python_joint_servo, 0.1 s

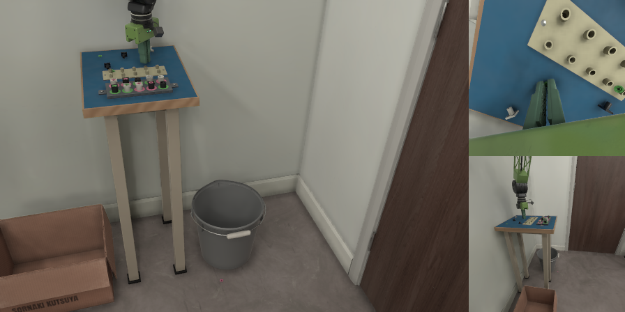R joints -2 69 77 0 34 92, 1014 27 798, 0 0 -100, -100 0 0, 6. Torso joints 816. Camera -46 -848 1401, 73 37 -58, 47 -88 4
arm.servo_j([-0.028, 1.209, 1.345, 0.000, 0.589, 1.601])
arm.gripper.move(0.006)
torso.move(0.816)

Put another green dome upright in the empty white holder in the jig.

arm.gripper.move(0.019)
